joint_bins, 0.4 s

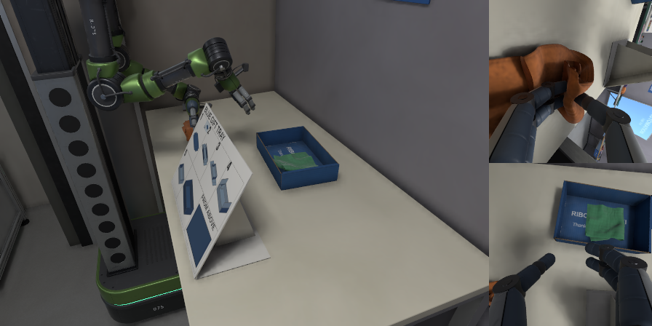R joints 15 -12 123 44 -99 66, 462 -224 201, 50 0 -87, 16 -98 9, 42, tips 0 -30 145, 12 29 147, -12 29 146. L joints -2 -10 72 89 -96 62, 305 -7 36, -11 -78 -61, -8 -61 79, 4, tips 0 10 145, 12 -11 146, -12 -11 146. Torso joints 748. Base. Camera 156 -1223 625, 24 81 -53, 95 -30 -4

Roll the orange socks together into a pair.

128 128 128 128 128 128 87 128 128 128 128 128 128 128 128 128 130 128 127 127 126 128 1 128 129 129 128 127 128 128 128 128 128 128 128 128
